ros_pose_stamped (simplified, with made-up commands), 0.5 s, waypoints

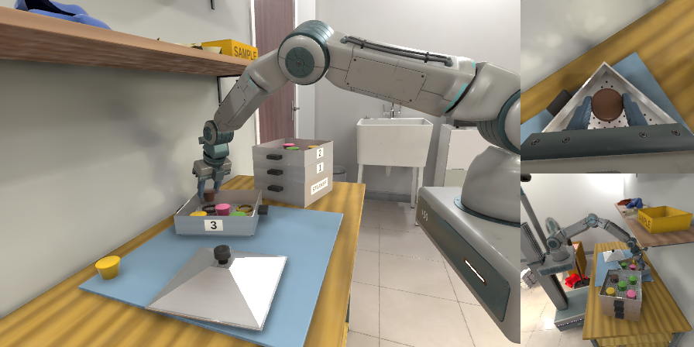R 742 -299 82, 33 -28 -90, -64 -77 0, 47. Camera 402 543 382, 18 -95 -27, -98 -18 -4
pose: {position: {x: 0.7417, y: -0.2988, z: 0.0822}, orientation: {x: 0.917, y: -0.333, z: 0.207, w: 0.077}}
gripper: {position: 0.0471}

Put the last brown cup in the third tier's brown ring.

pose: {position: {x: 0.7416, y: -0.2985, z: 0.0485}, orientation: {x: 0.918, y: -0.329, z: 0.207, w: 0.076}}
gripper: {position: 0.0604}
